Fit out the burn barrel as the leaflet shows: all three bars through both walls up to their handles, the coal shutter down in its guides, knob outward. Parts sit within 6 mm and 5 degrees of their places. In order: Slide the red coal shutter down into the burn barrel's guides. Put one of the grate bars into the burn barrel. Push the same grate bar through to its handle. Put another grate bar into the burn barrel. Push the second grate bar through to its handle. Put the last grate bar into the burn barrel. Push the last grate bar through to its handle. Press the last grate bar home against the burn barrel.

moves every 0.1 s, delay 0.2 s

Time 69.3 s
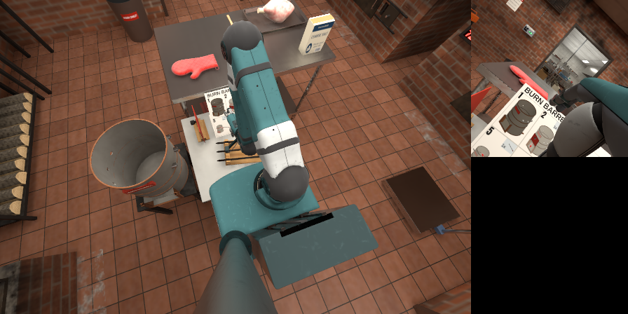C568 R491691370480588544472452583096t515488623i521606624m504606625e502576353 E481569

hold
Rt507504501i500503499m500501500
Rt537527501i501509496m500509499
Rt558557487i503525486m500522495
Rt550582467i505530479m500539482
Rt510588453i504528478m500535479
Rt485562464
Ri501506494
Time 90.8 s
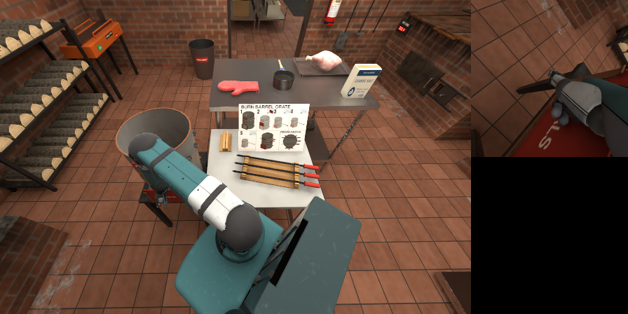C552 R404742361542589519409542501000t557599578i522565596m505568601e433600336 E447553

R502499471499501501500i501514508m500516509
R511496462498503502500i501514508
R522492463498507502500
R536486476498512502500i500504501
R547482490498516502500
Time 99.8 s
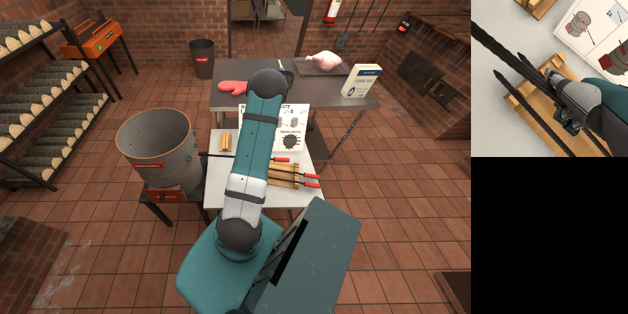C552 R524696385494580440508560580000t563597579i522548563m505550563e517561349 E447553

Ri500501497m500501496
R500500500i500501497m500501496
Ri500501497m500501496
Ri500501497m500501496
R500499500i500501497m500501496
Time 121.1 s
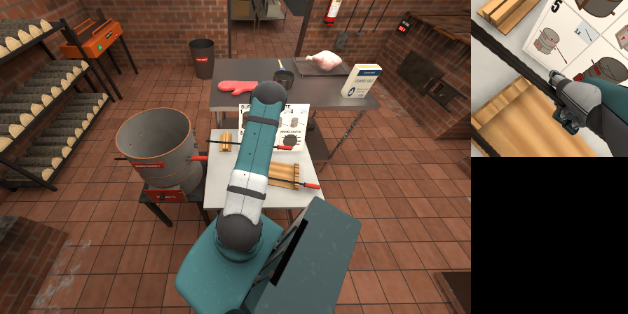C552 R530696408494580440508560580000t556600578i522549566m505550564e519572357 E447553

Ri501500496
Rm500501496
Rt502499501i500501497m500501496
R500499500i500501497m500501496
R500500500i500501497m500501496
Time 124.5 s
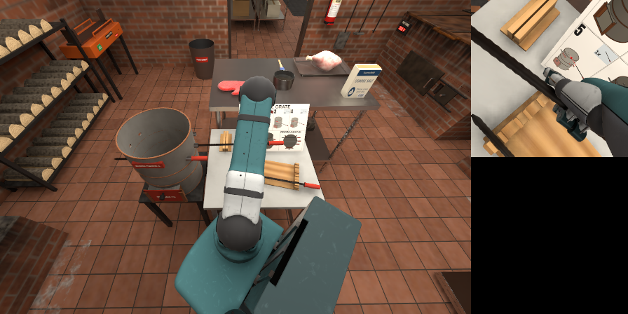C552 R518694407495580440507560580000t564596580i523546556m505545554e513569356 E447553

R484499500
R467499500
R453500500
R446500500
R443501500
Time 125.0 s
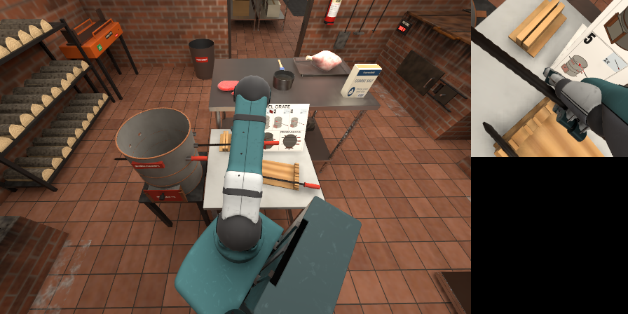C552 R504694407495580440507560580000t564596580i523546556m505545554e507569357 E447553

R442500500
R443500499
R443500499
R446501499
R452501499
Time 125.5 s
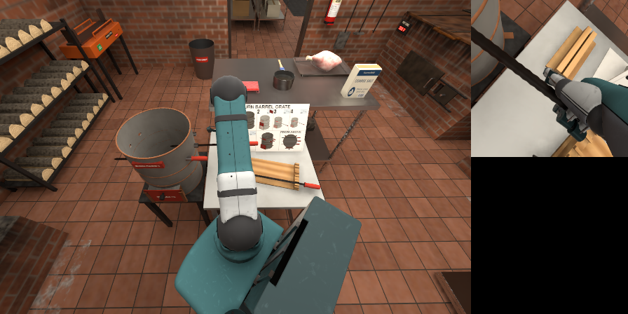C552 R477695407495580440507560580000t564596580i523546556m505545554e490569357 E447553

R462500500
R472499500
R485499500
R495499500
hold
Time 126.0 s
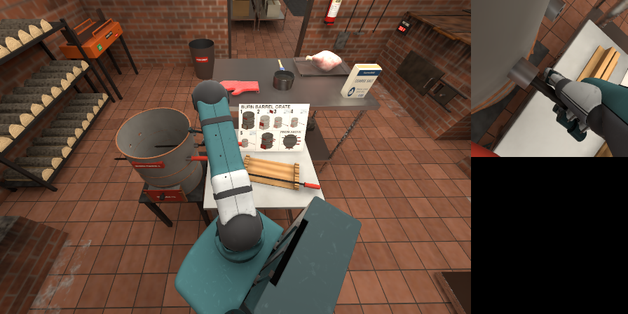C552 R459696406495580440507560580000t564596580i523546556m505545554e480572356 E447552

hold
R500500500i500501499m500501499
Ri500501511m500500513
Ri500508528m500509530
Ri500511528m500513535
R501499500500500500500i502513521m499516527
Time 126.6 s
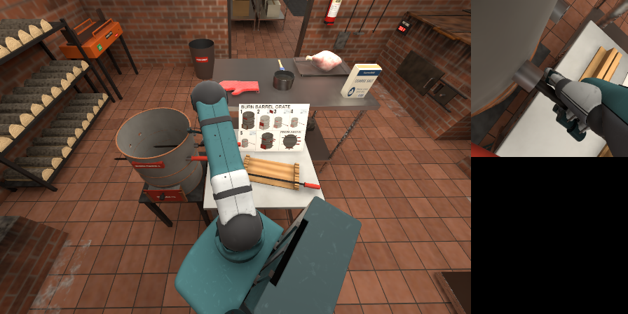C552 R459696406495580440507560580000t564596580i522546563m505545561e480572356 E447552

Ri501513512m500509513
R500500500m500505504
Ri500501501
R503500500500503500500i500508507m500512509
R509501500500507500500i500507507
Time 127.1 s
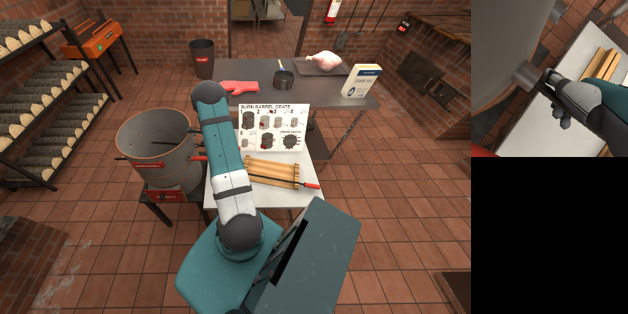C552 R459696406495580440507560580000t564596580i522563592m505560594e480572356 E447552

R518501501500511500500i500507506m500509508
R527502501500514500500m500504504
R537503500500512500500
R546504500
R550504500
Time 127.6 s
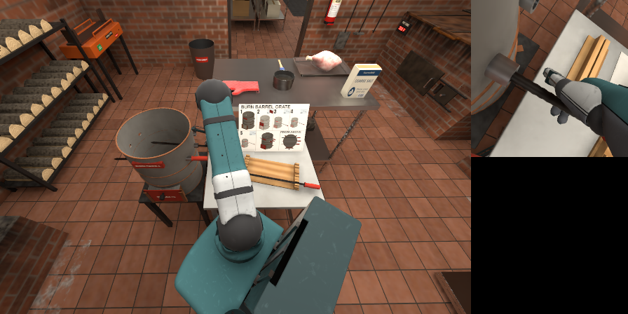C552 R470697407484580442521560577000t564596580i523570599m505572605e487571357 E447553

R551505500500500500500
R545504500
R534503500
R520502500
R509501500
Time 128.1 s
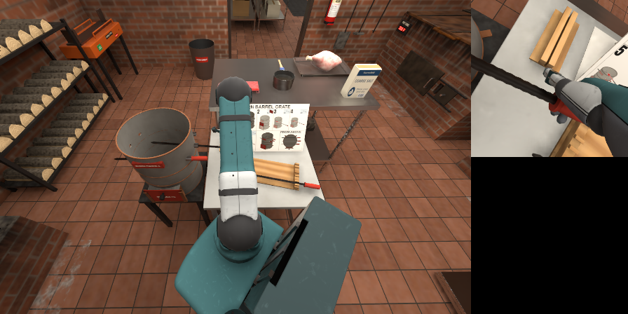C552 R491699407483580443523560577000t564596580i523570599m505573606e499571358 E447553

hold
hold
hold
Ri500490491m500489490
hold
Ri500501501m500490490
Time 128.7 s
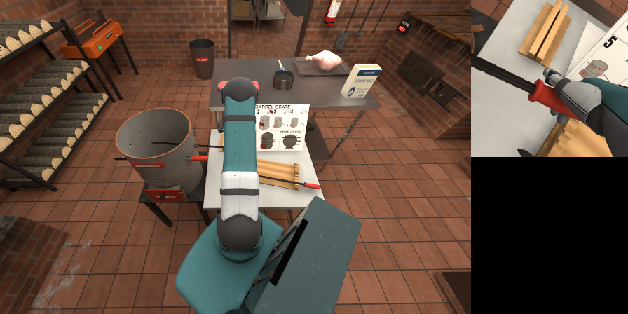C552 R495699407483580443522560577000t564596580i523568597m505570603e501571358 E447553

Ri500498498m500498498
Ri500497497m500497497
Rt498501500i500496496m500497496
Rt497502499i500496495m500496495
Rt499500500i500496495m500496495
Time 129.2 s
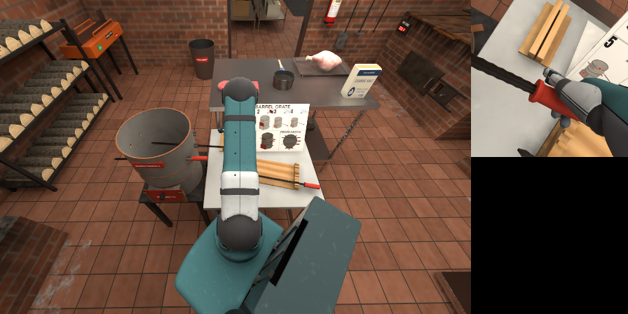C552 R495699407483580442522560577000t564596580i523561593m505561594e501571358 E447553

Ri500496495m500497495
Rt502499501i499497496m500497495
Ri499497496m500497495
Ri500497496m500498495
Ri501497496m500498495
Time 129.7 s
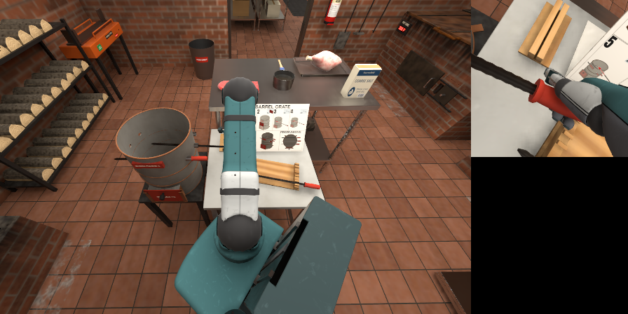C552 R495699407483580442522560577000t564596580i522556589m505556586e501571358 E447552

Ri500497496m500498495
Ri500497496m500498495
Ri500497495
Rm500499495
Ri500498495m500499495
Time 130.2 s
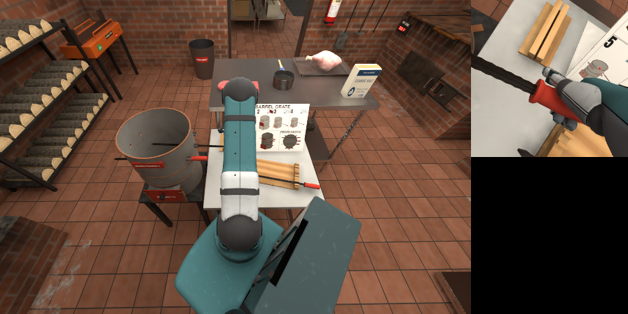C552 R495699407483580442522560577000t566596579i522550585m505552580e501571358 E447553

Ri500498495m500499495
Ri500498495m500499495
R494499499i500498495
R483498499m500499496
R472497499i500498496m500499496
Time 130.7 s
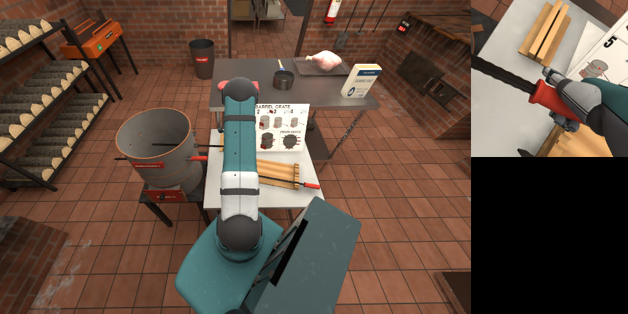C552 R495699407483580443523560577000t566596579i522547582m505549577e500571358 E447553

R465497499
R462497499
R461497499i500499497m500500497
R465498499m500500497
R473499499
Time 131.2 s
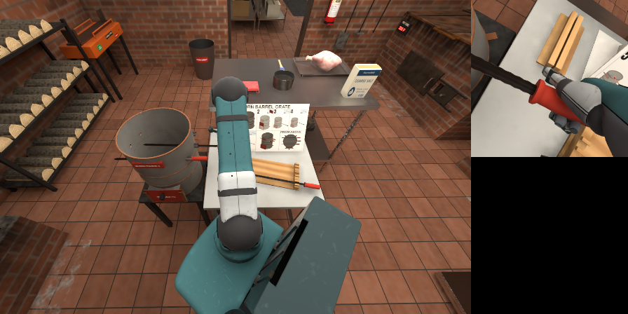C552 R479698406483580443522560577000t566596579i522544580m505547575e491570357 E447553

R483500499i500499497m500500498
Rm500500498
R498501499499499500500
Rm500500498
hold
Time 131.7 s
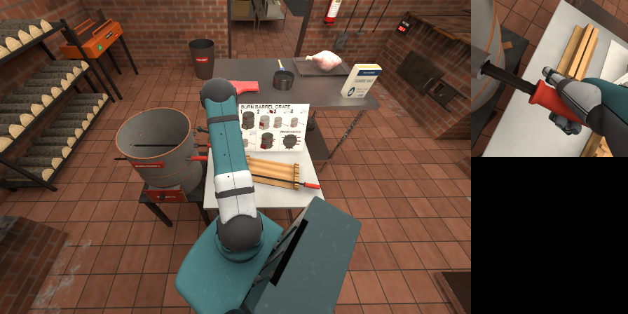C552 R469697406483580443522560577000t566596579i521543579m505545574e486570357 E447553

R497501499
R492501499i500500498
R486501499499499500500
R483501499m500500498
R481501499
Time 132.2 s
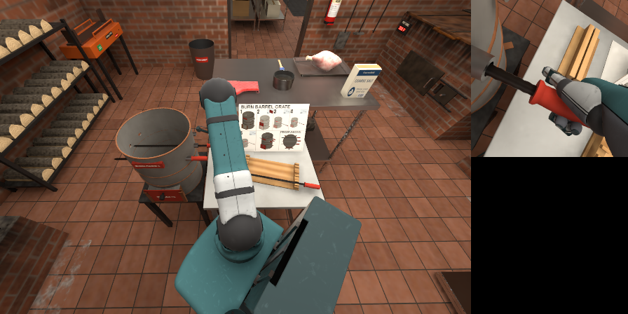C552 R467697406483580443522560577000t566596579i521542579m505545573e485571357 E447553

R480500499
R482500499
R485500499
R490500499
R495500499
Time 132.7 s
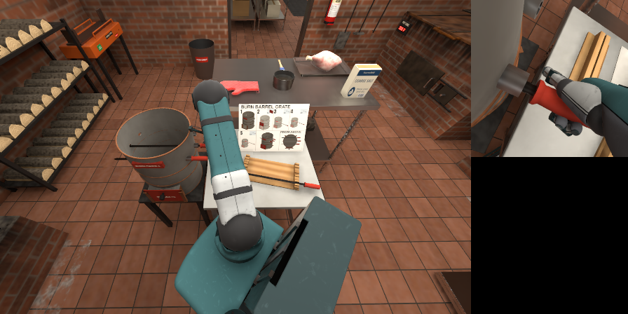C552 R457697406483580442522560577000t566596579i521542579m505544573e480572356 E447552

hold
R499500499500499500500
hold
Ri500501499m500501500
Ri501506503m500503506
Ri501513506m500511514
Rm500510514
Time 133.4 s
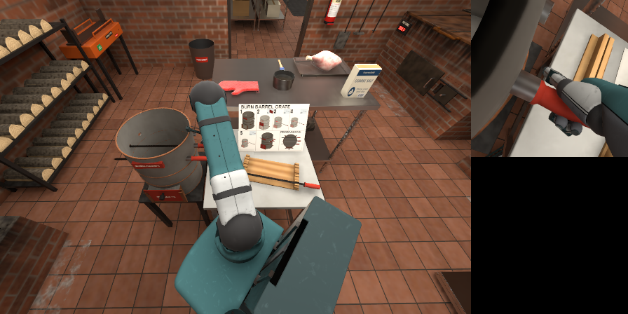C552 R456696406483580442522560577000t566596579i521543579m505545574e479572356 E447552

Rt499500500i500509503m501508511
Rt499500501i500508501m501505505
R500499499t500499501i501518512m500513513
R500496499i500519513
R500495499i501512509m500508508
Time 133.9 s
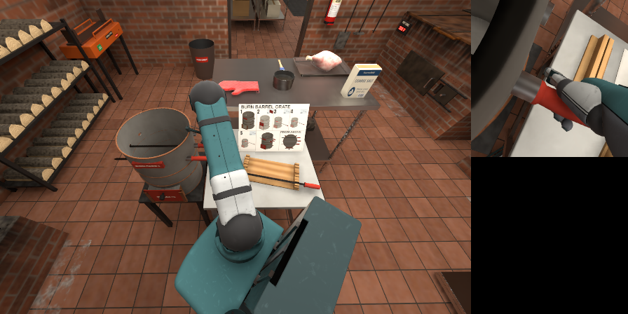C552 R456696406483580442522560577000t564597579i522558587m505557591e479572356 E447552

Rt501498500i500501502m500506505
Ri500495500m500504503
hold
Rt500499500
R508500500i500505503m500507504
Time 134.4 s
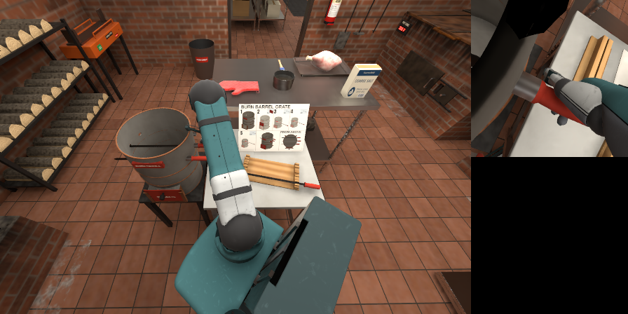C552 R456695406484580442522560577000t564595580i522569599m505570604e479571355 E447552

R523500500t501500500
R538500500t499501500i501511505m500512506
R549501499
R554502496501500500500t500500501
R556503491503501500500t500500501
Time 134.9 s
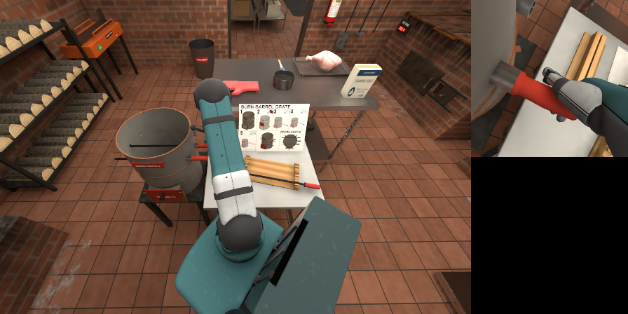C552 R469695406484580442522560577000t564595579i523579604m505582610e487569356 E447552

R555504487505501500500
R554505484505501500500t500501500
R553506483505501499500
R552506481506501499500
R552507480506501498500
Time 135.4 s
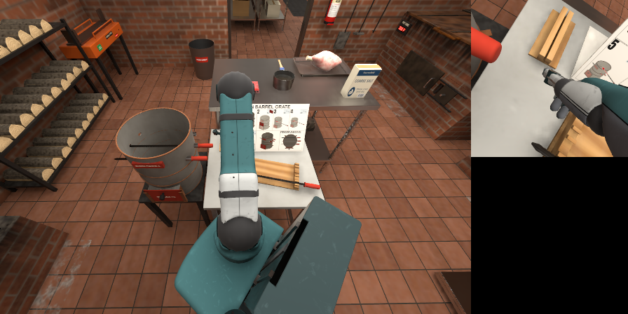C552 R495697401483583447523555580000t565595580i523580605m505584611e502564354 E447553

R553508479506501498500
R553508478506501497500
R553508479506501496500
R553508479505501496500
R553508478505501495500
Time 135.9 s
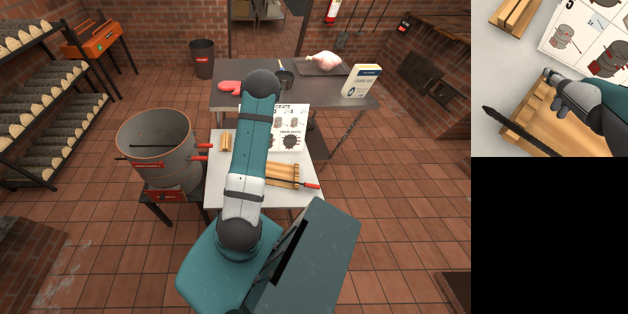C552 R525701390486590458527544586000t565596580i523580605m505584611e518562350 E447552

R552509478505501495500
R552510478504502494500
R551512478503502494500
R551514479503501494500
R545514481502501494500
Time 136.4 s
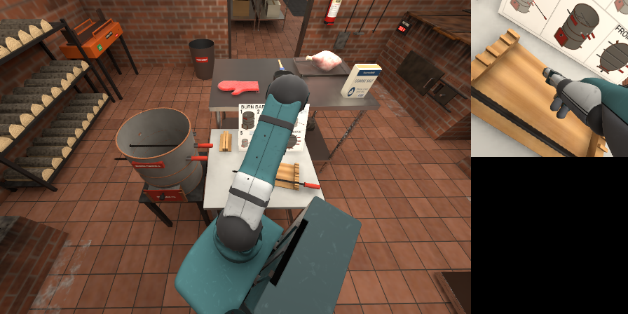C552 R548706381492593465533535588000t565596580i523580605m505584611e534564345 E447553

R534511485501500496500
R522507491501500497500
hold
R504501498
R501500499
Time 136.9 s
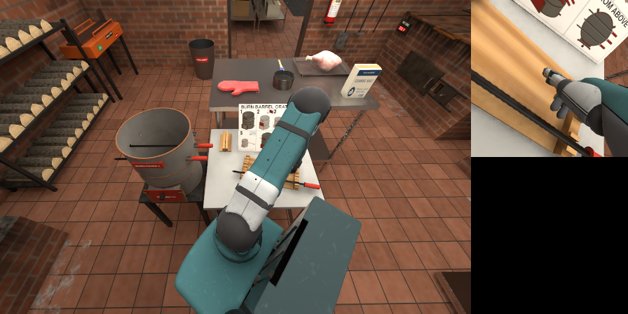C552 R566712374498595468536530588000t565596580i523580605m505584611e544569343 E447553

hold
R500505499
R499514498
R499521497500501501500
R499523496
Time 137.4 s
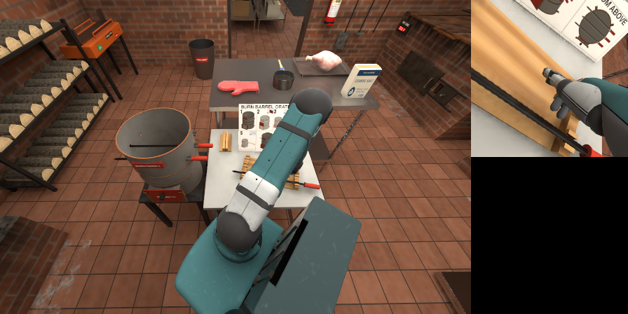C552 R566713373499595468537530588000t565596580i523580605m505584611e545571343 E447553

R498518493
R497510489500500500500
R497503487498500501500
R497499487494500504500
R498497490493500505500
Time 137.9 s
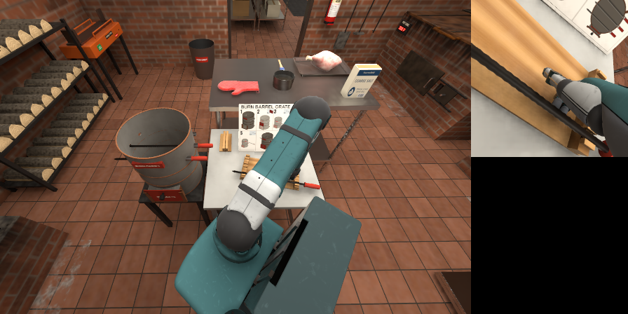C552 R565722369498594467537531587000t565596580i523580605m505584611e548576345 E447552

hold
hold
hold
Ri499487493m500486492
hold
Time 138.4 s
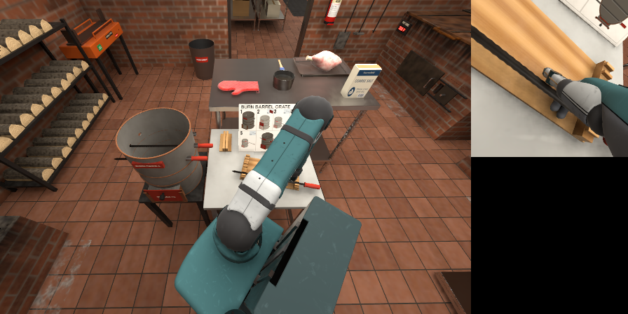C552 R564721366493592461536539585000t565596580i523580605m505584611e548575344 E447553

Ri500495498m500487492
Ri500505503m500489490
Rm500490490
Ri500497498m500498498
Rt499500500m500497497
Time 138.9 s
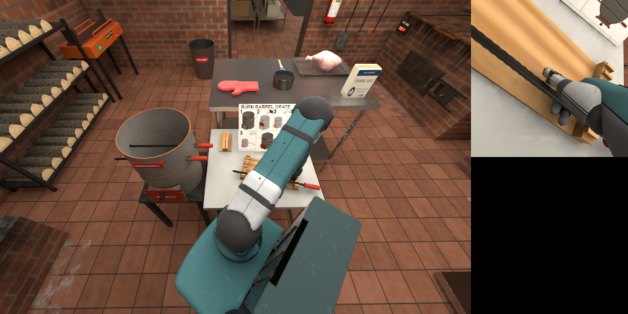C552 R564721366493592461536539585000t565596580i523575603m505564597e548576344 E447553

Ri500494497m500497496
Ri500493496
Rt497501499i500493495m500495494
Rt496502499i500493495m500496495
Rt495502499i499495496m500496495
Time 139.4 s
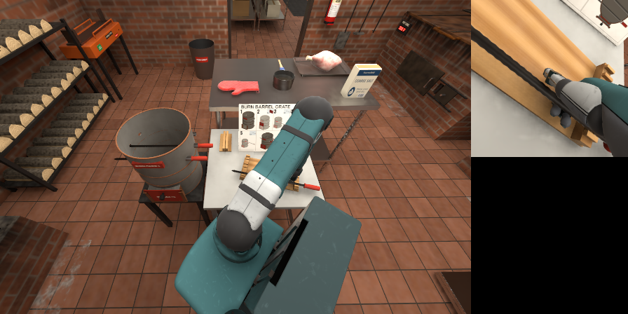C552 R564721366493592461536539585000t562597580i523564596m505559592e548576344 E447552

Rt494503499i499496496m499497495
Ri500496496m499497495
Ri500496496m500497495
Rt498501499i500496496m500497495
Ri500497496m500498495
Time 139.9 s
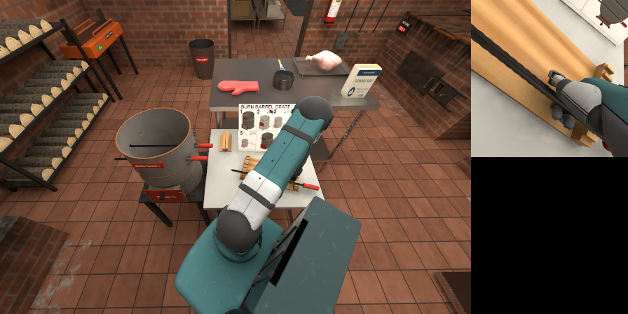C552 R564721366493592461536539585000t556600578i523558590m505556586e548576344 E447553

Ri500497496m500498495
R499498501i499497496m500498495
Ri499497496m500498495
Ri500498496m500499495
Ri500498496m500499495
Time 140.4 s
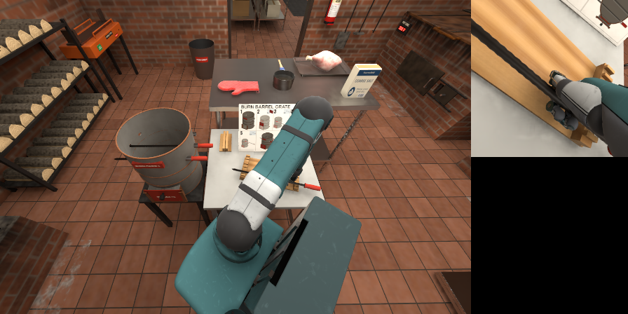C552 R564721366493592461536539585000t554600578i522553584m505553578e548575344 E447553

Ri500498496m500499495
R500491501i500498496m500499496
R500479501i500498496m500499496
R497469509500499501500i500498496m500499496
R491466524499498502500i500499496m500500496
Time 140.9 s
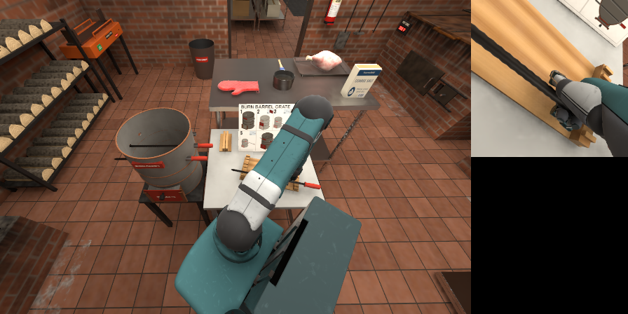C552 R564717366493592461536539585000t554600578i522550578m505552573e547572343 E447552

R487470539498497503500i500499496m500500496
R484478547497496504500i500499496m500500496
R482485550496496504500i500499496m500500496
R481488551496496504500i500499496m500500496
R479490552496496503500i500499496m500500496
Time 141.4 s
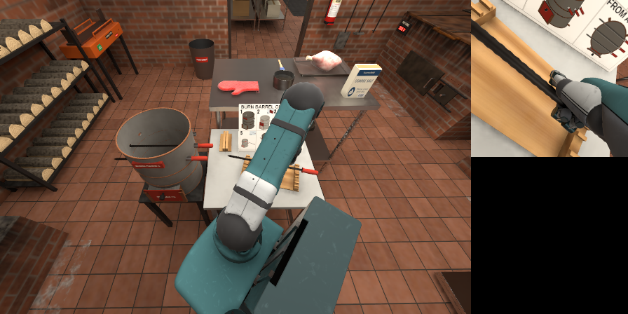C552 R558705385490589456528545585000t554600578i522548572m505551568e537567346 E447552

R478491552496496503500t501499501i500500496m500500496
R476492550496495502500i501500496
R474491549496494502500i501500496m500501496
R472491547496494502500t504498501i500500496m500501496
R469490545496494502500t506497501i500500496
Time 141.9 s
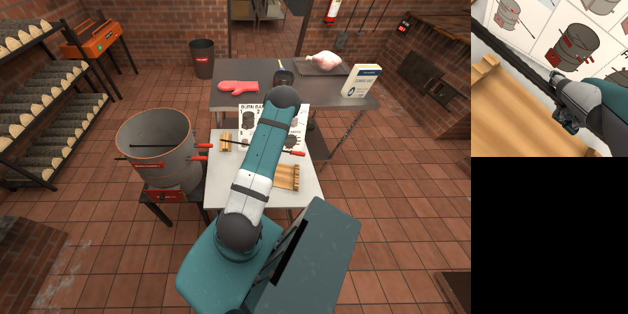C552 R546700410490584447518554582000t555600578i523548567m505550564e528576356 E447552

R465491540497494501500t508496501i500500496m500501496
R461492533497495501500t507497501m500501496
R463494523498496501500i500501496m500501496
R470496512m500501496
R481497504i500501496m500501496
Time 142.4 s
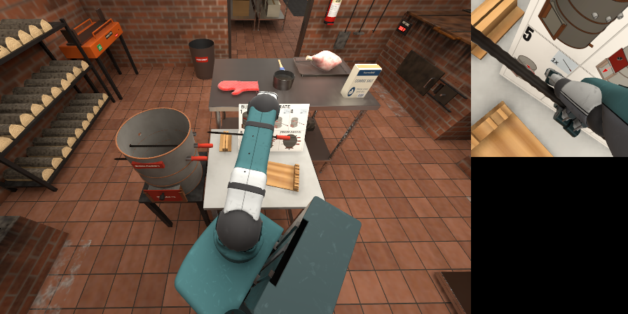C552 R528696429493580440509560579000t563596579i523547562m505549562e518588364 E447553

R491498501501500500500m500501496
Ri500501497m500501496
Ri501501497m500501496
Ri501501497m500501496
Ri500501497m500501496
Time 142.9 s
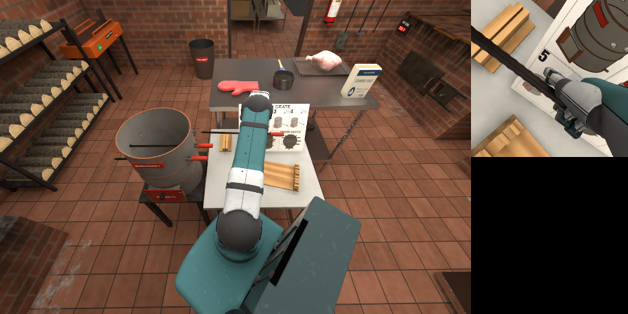C552 R523696430494580440508560579000t564596579i523548559m505547559e515588365 E447552

Ri500501497m500501496
R501499500i500501497
Rm500502496
R500499499501500500500m500502496
hold
